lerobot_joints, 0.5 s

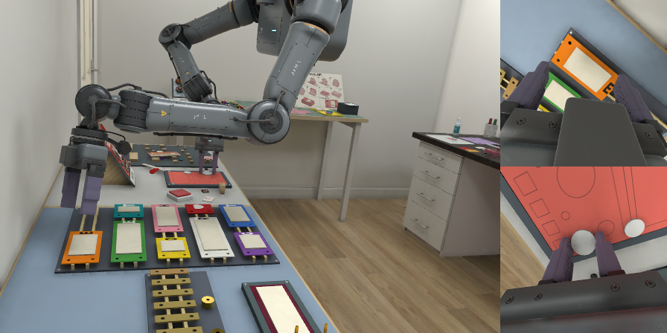R joints 65 29 -125 118 -56 -41 -86, 209 -140 842, 0 0 -100, 98 -18 0, 33. L joints 19 16 -6 80 1 -91 26, 567 390 927, 13 30 -95, 45 -87 -21, 94. Torso joints 636. Base. Camera 475 1273 1276, -27 -92 -27, -96 25 10
{"right_j1.pos": 65.2, "right_j2.pos": 28.7, "right_j3.pos": -125.0, "right_j4.pos": 118.2, "right_j5.pos": -55.6, "right_j6.pos": -40.5, "right_j7.pos": -85.8, "right_grip.pos": 35, "left_j1.pos": 19.4, "left_j2.pos": 16.3, "left_j3.pos": -6.4, "left_j4.pos": 80.2, "left_j5.pos": 1.2, "left_j6.pos": -91.3, "left_j7.pos": 26.2, "left_grip.pos": 100, "t1.pos": 636.2, "forward.pos": 0.0, "left.pos": 0.0, "turn_left.pos": 0.0}

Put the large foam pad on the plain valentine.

{"right_j1.pos": 67.6, "right_j2.pos": 27.2, "right_j3.pos": -122.7, "right_j4.pos": 121.8, "right_j5.pos": -61.6, "right_j6.pos": -39.0, "right_j7.pos": -79.2, "right_grip.pos": 34, "left_j1.pos": 19.4, "left_j2.pos": 16.4, "left_j3.pos": -6.3, "left_j4.pos": 80.2, "left_j5.pos": 1.2, "left_j6.pos": -91.3, "left_j7.pos": 26.2, "left_grip.pos": 100, "t1.pos": 636.2, "forward.pos": -0.2, "left.pos": -0.2, "turn_left.pos": 0.0}
